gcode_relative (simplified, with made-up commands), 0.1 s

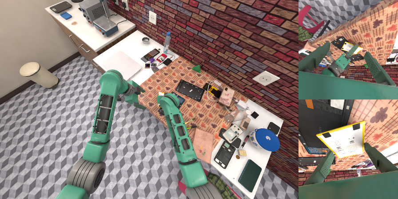R 572 -61 55, 50 1 -87, -3 100 0, 91. L 497 79 162, 10 -49 -86, 98 19 0, 104. Base. Head 8 67. Camera 258 8 728, 39 6 -92, 14 -99 0

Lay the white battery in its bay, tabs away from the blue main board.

T1 G91 G1 X-5.4 Y-12.5 Z-1.5 A-0.1 B0.0 C-5.4 S85.9
